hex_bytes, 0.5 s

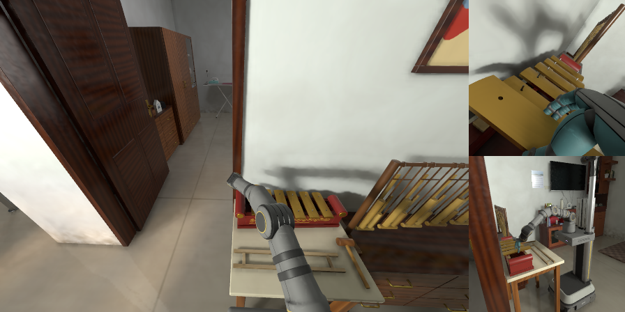R 120 667 594, 5 97 23, 100 -4 -4, 52, tips 13 8 105, 18 72 105, 3 72 105. Base. Camera 818, 0 55 84, 100 0 0

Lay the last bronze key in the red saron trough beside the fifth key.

7F57FF84881A82C80A8B4800800800800800800800800800800800800
